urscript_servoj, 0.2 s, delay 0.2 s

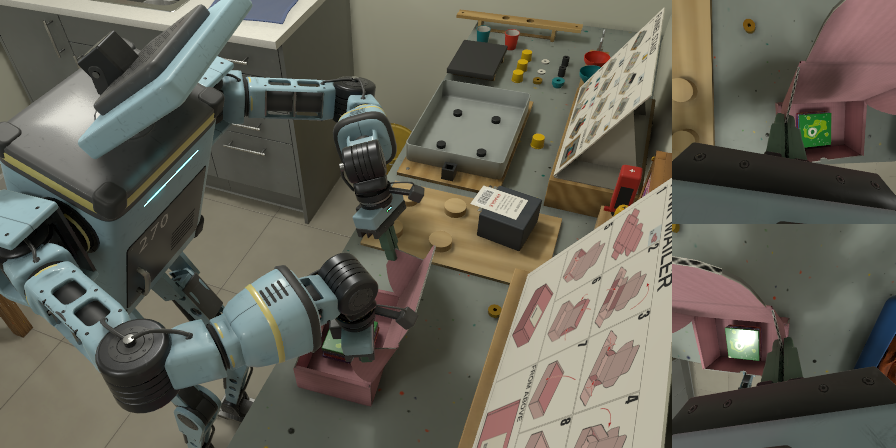R joints 116 24 -94 80 -85 81 -147, 576 -102 189, 6 10 -99, 39 -92 -7, 3. L joints 97 37 -71 107 -112 89 -122, 534 134 191, 31 -13 -94, -15 -98 8, 2. Torso joints 447. Base. Camera 836 -634 1085, -35 63 -70, 91 42 -7
servoj([2.0210, 0.4180, -1.6435, 1.3914, -1.4880, 1.4206, -2.5712]) # right
rq_move(248) # right
servoj([1.6989, 0.6372, -1.2403, 1.8639, -1.9516, 1.5532, -2.1295]) # left
rq_move(251) # left
set_torso([0.447])
set_base([0.000, 0.000, 0.0000])

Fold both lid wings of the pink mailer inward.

servoj([2.0731, 0.3721, -1.7137, 1.4700, -1.5525, 1.4221, -2.1393]) # right
rq_move(255) # right
servoj([1.7263, 0.5128, -1.2987, 1.8731, -2.0672, 1.7234, -1.7386]) # left
rq_move(255) # left
